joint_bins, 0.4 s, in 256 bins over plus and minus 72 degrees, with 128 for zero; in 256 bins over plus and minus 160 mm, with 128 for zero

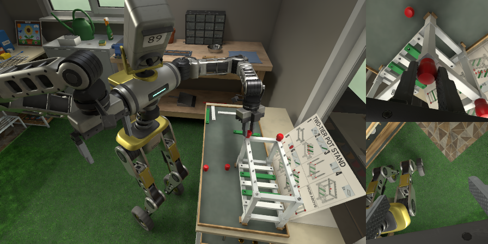R joints 20 128 16 117 -39 102 -149, 247 -319 474, 0 0 -100, 0 -100 0, 110. L joints 89 51 -81 110 86 -87 29, 456 187 256, 18 -10 -98, 49 87 0, 26. Torso joints 440. Base. Camera 612 -463 844, -48 59 -66, 78 62 -1

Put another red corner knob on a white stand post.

128 128 128 128 128 128 128 255 126 129 131 123 135 129 81 0 128 128 128 128
